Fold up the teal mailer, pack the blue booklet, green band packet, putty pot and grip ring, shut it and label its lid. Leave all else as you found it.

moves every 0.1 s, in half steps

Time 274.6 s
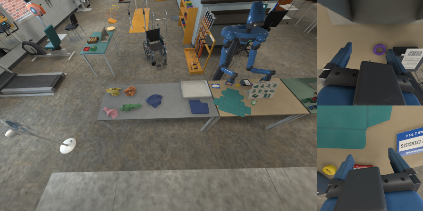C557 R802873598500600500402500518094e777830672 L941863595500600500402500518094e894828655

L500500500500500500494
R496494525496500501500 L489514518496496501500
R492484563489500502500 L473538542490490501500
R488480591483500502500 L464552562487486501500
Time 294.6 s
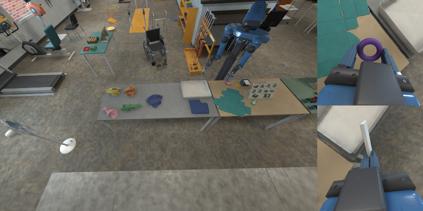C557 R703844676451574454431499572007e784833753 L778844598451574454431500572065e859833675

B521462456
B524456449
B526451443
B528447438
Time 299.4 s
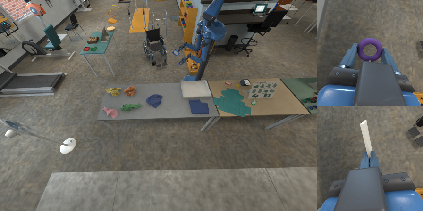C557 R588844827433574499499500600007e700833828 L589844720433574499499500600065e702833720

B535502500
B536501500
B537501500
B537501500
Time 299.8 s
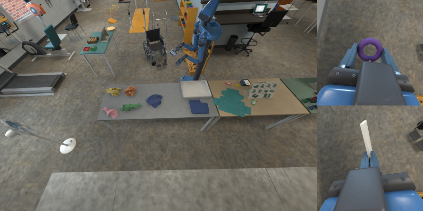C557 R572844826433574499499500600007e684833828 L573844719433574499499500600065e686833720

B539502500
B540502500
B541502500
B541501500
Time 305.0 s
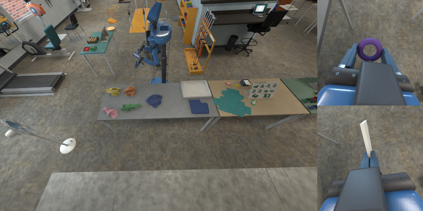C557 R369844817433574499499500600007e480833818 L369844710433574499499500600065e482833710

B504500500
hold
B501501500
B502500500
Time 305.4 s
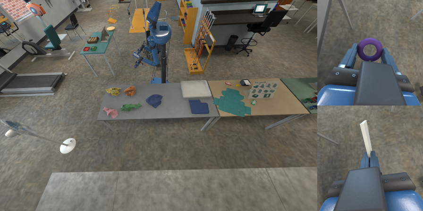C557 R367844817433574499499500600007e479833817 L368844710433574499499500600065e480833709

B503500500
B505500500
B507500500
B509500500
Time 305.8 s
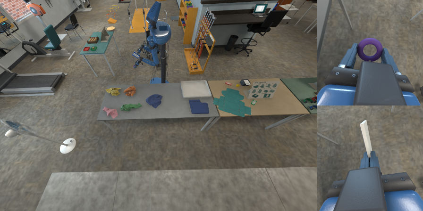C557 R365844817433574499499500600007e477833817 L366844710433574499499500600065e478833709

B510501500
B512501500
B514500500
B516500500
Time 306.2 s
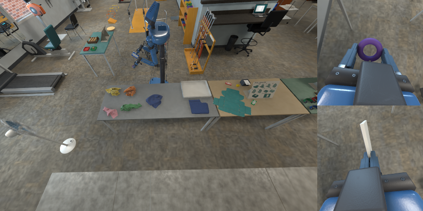C557 R361844817433574499499500600007e472833817 L362844709433574499499500600065e473833709

B517501500
B519501499
B521501499
B522501500
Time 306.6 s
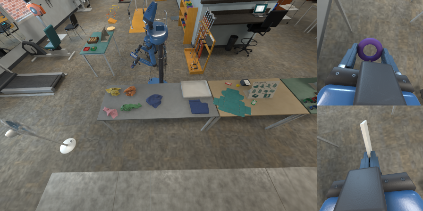C557 R352844816433574500499500600007e464833817 L352844709433574499499500600065e465833709

B524501500
B526501500
B527501500
B528501500
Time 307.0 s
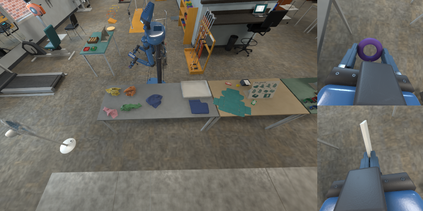C557 R341844816433574500499500600007e453833816 L341844708433574499499500600065e454833708

B530501500
B531501500
B532501499
B534502499
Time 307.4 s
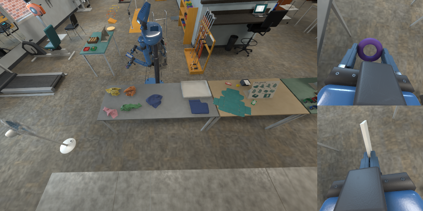C557 R329844815433574500499500600007e439833816 L329844708433574499499500600065e440833708

B535502500
B536501500
B538501500
B539502500
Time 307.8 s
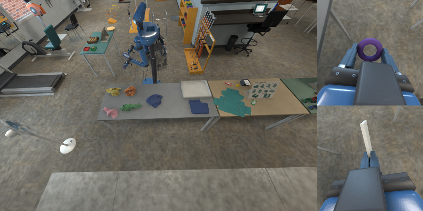C557 R311844815433574500499500600007e423833815 L312844707433574499500500600065e424833707

B539502499
B540501499
B541501500
B542502500
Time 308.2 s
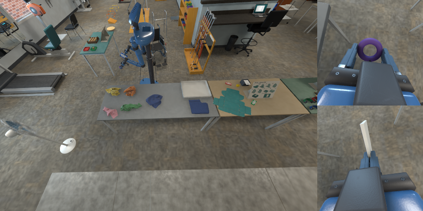C557 R293844814433574500500500600007e406833814 L294844707433574499500500600065e406833706

B543502499
B543502499
B544501500
B545502500
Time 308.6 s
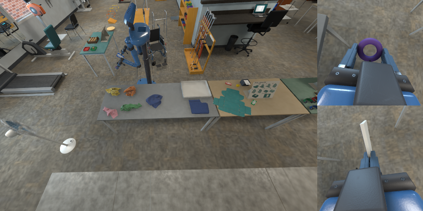C557 R274844813433574500500500600007e387833813 L275844706433574500500500600065e387833705

B545502500
B545502500
B546501500
B546502499
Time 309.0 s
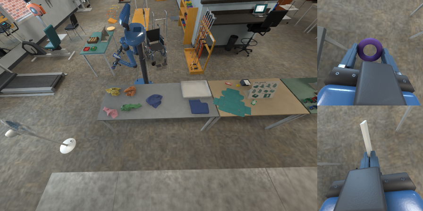C557 R257844813433574500500500600007e367833813 L257844705433574500500500600065e367833705

B546502499
B547502499
B547501500
B546502500
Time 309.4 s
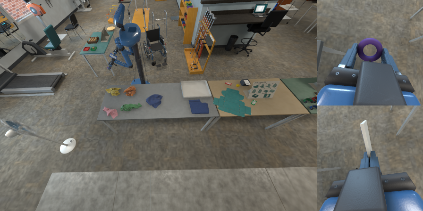C557 R237844812433574500500500600007e346833812 L236844705433574500500500600065e346833704

B546502500
B546502499
B546501499
B546502500
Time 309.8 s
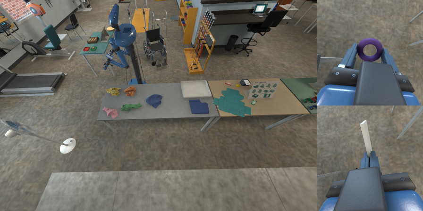C557 R214844812433574500500500600007e326833811 L214844704433574500500500600065e326833703

B545502500
B544502500
B544502500
B544502499
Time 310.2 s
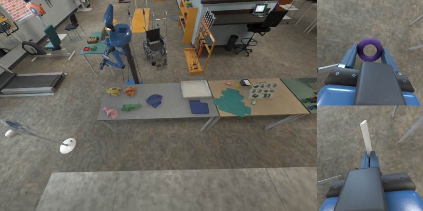C557 R194844811433574500500500600007e306833810 L194844703433574500500500600065e306833702

B543501499
B542501500
B541502500
B541502500
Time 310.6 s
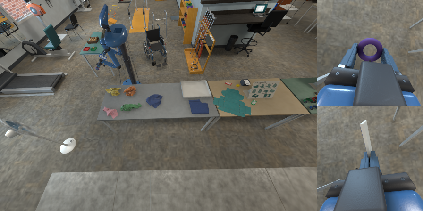C557 R175844810433575500500500600007e288833810 L175844703433574500500500600065e288833702

B540501500
B538501499
B537502499
B536502500
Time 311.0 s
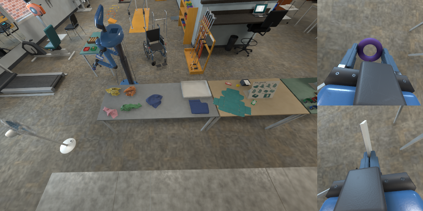C557 R160844810433575500500500600007e271833809 L160844703433574500501500600065e270833701

B535501500
B534501500
B533501500
B531501499
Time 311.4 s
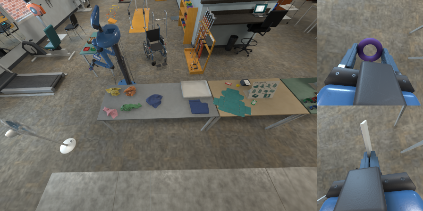C557 R145844809433574500500500600007e256833808 L145844702433574500500500600065e255833700

B530501499
B529502500
B527501500
B525501500
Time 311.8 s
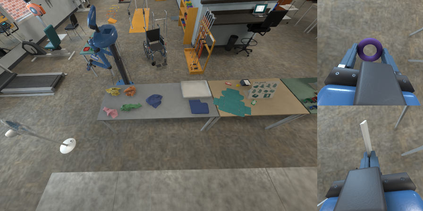C557 R131844809433574500501500600007e243833808 L130844702433574500501500600065e242833700

B524501500
B523501500
B521501500
B519501500
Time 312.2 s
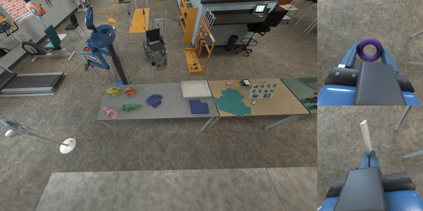C557 R121844809433575500501500600007e233833808 L120844701433574500501500600065e232833700

B518501499
B516500500
B514500500
B512500500
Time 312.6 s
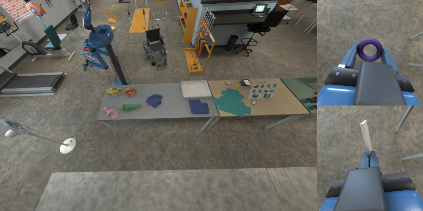C557 R113844809433575500501500600007e226833808 L113844701433574500501500600065e225833700

B510501500
B509501500
B507500500
B505500500
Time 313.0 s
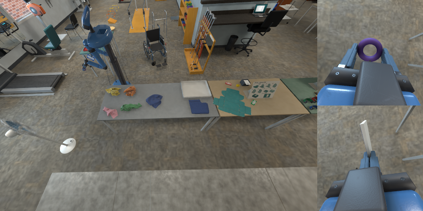C557 R110844809433574500501500600007e222833807 L109844701433574500501500600065e221833699

B503500500
hold
B501500501
B503500504
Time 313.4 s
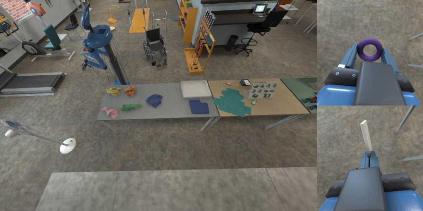C557 R109844808433574500501500600007e221833807 L108844701433574500501500600065e220833699

B506500508
B509500512
B512500516
B515500520
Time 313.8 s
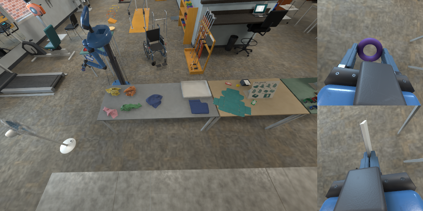C557 R103844804433574498497500600007e215833807 L106844697433574498497500600065e219833699

B517500523
B519501526
B522501530
B524501533
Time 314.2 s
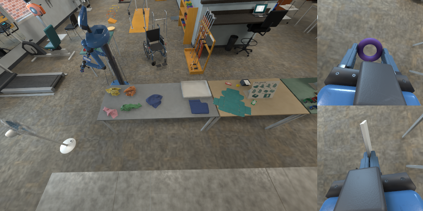C557 R093844796434574493490500600007e203833806 L103844689433574493490501600065e215833699

B526500536
B529501539
B532501542
B533501545
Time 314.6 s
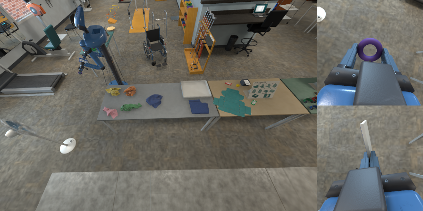C557 R075844778435574485477500597007e184833803 L099844673435574485478501597065e209833697

B534501548
B536502550
B538502552
B540502554
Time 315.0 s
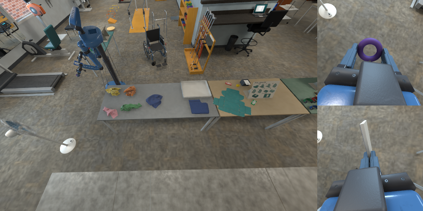C557 R059844758438574476465500594007e161833795 L097844657437574476465500594065e201833695

B541502556
B542502557
B543502558
B544502559
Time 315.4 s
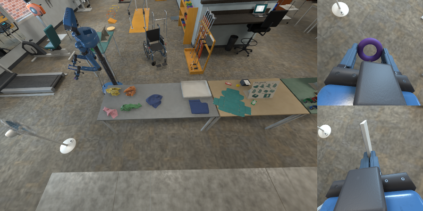C557 R042844728443574466449500586007e136833782 L097844635442574466449500586065e193833691

B544502560
B544502561
B545502562
B545502562
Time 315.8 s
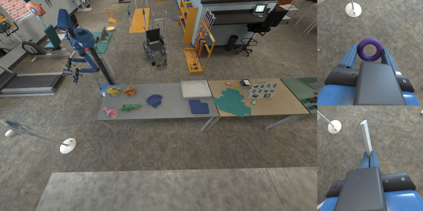C557 R031844693450574456434500575007e113833764 L102844612450574456434500575065e186833685

B545503562
B545503562
B545502561
B544502560
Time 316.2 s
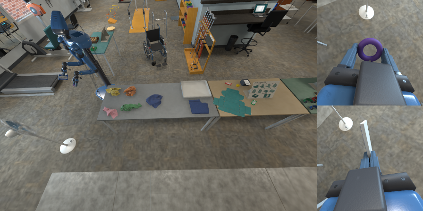C557 R026844656459575447421500561007e093833741 L111844590459574447421500561065e180833677

B544502560
B543502558
B542502556
B540502556
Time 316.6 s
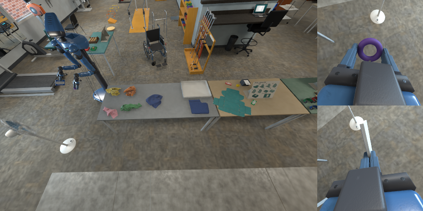C557 R028844616471575440410500544007e078833717 L124844569471574440410501544065e175833669

B539502554
B538501552
B536501549
B534501547
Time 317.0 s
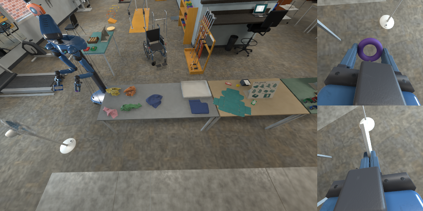C557 R036844586480575436404500529007e069833693 L139844554481574436404500529065e173833662

B533501544
B530501541
B528501539
B526501536
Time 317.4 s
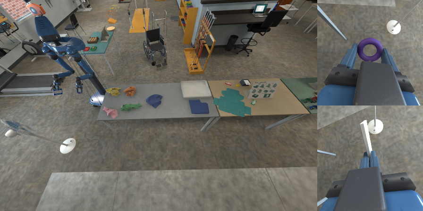C557 R045844562489575434401500517007e065833673 L151844544489574434401500517065e171833655

B524501533
B521501529
B519500525
B517500522
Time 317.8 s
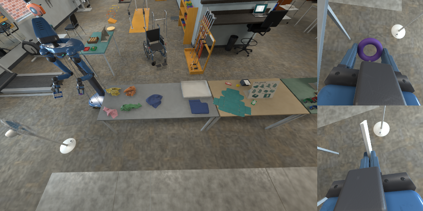C557 R054844547495575434400500508007e063833659 L161844538495574433400500508065e171833650

B514500519
B511500515
B508500511
B505500508
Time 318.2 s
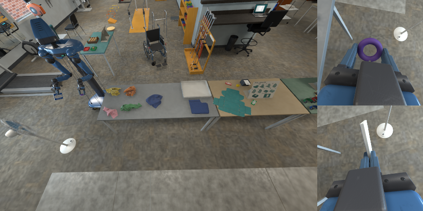C557 R059844539498575433400500503007e063833651 L167844535498574433400500503065e171833648

B503500504
hold
hold
hold
B501500500
